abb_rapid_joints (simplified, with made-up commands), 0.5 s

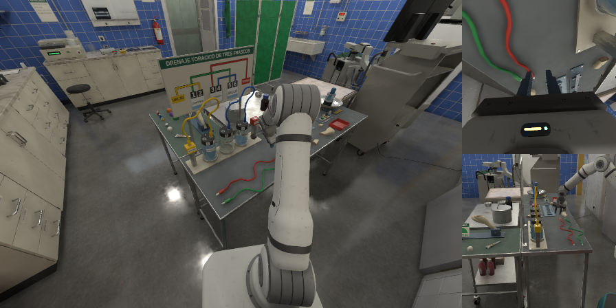R joints 12 38 94 -30 31 -91, 684 -195 105, 28 -32 -90, 95 25 20, 28. Torso joints 505. Base. Camera 6 139 700, 72 -10 -69, -14 -99 0
MoveAbsJ [12.4,37.9,94.2,-30.0,30.7,-90.9], v10, fine, tool0;
g_MoveTo 28.2;
Set_torso [504.6];
Set_base [0.0,0.0,0.0];

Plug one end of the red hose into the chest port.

MoveAbsJ [16.1,44.8,93.5,-66.9,27.3,-78.7], v300, fine, tool0;
Set_base [0.2,0.0,0.0];
